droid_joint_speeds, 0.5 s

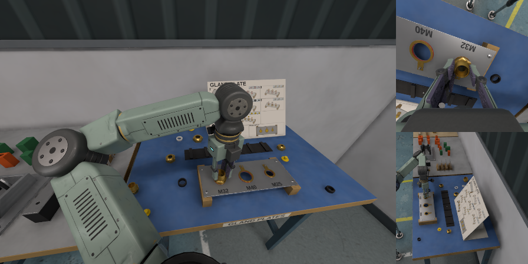R joints -47 106 59 129 57 102 -109, 507 -122 963, 0 0 -100, -32 95 0, 30. Torso joints 578. Base. Camera 243 -11 1324, 81 -11 -58, -13 -99 0

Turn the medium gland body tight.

[0.01, 0.00, -0.01, 0.00, 0.00, 0.01, 2.05, 0.83, -0.001, 0.000, 0.000, 0.000]
